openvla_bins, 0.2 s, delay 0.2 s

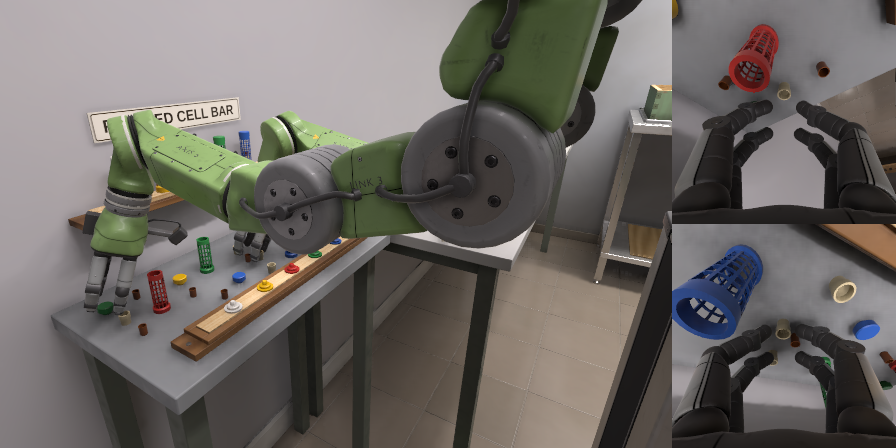R -178 51 842, -33 85 42, -18 37 -91, 25, tips 18 -21 147, 18 20 146, -18 21 147, -18 -21 147. L -356 115 621, -32 91 25, 34 36 -87, 25, tips 18 21 146, 18 -21 147, -18 -21 147, -18 21 147. Base. Camera 1191, -1 -92 -38

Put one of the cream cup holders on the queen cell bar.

128 128 128 128 128 128 19 128 132 127 128 123 126 128 123 126 128 133 126 128 128 128 128 128 128 53 128 128 128 128 128 128 128 128 128 128 128 128 128 128 128
